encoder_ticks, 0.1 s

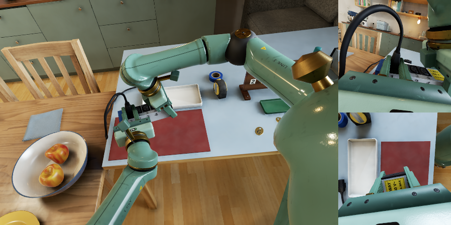R joints 109 35 -99 81 145 -138 47, 554 -277 97, -25 -31 -92, -78 63 0, 50. L joints 84 4 -92 82 -13 -49 -70, 645 -172 140, 79 -61 -1, -61 -79 -3, 21. Torso joints 203. Camera 249 94 615, 43 -51 -75, -82 -56 -10
3293,2443,921,2966,3697,477,2581,50,3004,2088,997,2980,1897,1487,1248,21,203

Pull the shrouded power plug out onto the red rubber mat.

3294,2442,920,2973,3699,473,2579,40,3055,2080,964,2995,1941,1453,1194,0,202
